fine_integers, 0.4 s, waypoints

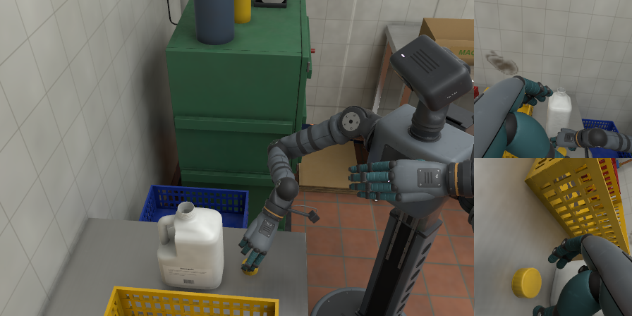R 463 -182 61, 22 -34 -91, 84 54 0, 63, tips 15 8 124, 23 86 125, 6 86 125, -10 40 66, -22 39 60. L 343 60 472, -15 -73 -66, -87 41 -26, 96, tips 15 12 123, 21 -106 124, 4 -106 125, -13 -107 122, -28 -104 102. Camera 976 388 1073, -48 -59 -65, -77 64 -1
46346,-18151,6056,13251,24234,-2830,6293,1513,832,12427,2347,8636,12548,590,8614,12535,-992,4035,6604,-2167,3888,5968,34272,6026,47166,11966,-21511,8416,9600,1500,1197,12309,2112,-10563,12425,399,-10616,12531,-1257,-10692,12154,-2816,-10435,10223

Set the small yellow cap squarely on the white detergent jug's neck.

46303,-18098,2603,13242,24228,-2822,5860,1517,1204,12434,2345,8316,12550,588,8298,12536,-999,4040,6639,-2148,3894,5967,34252,5959,47166,11964,-21520,8425,9600,1500,1197,12309,2112,-10563,12425,399,-10616,12531,-1257,-10692,12154,-2816,-10435,10223
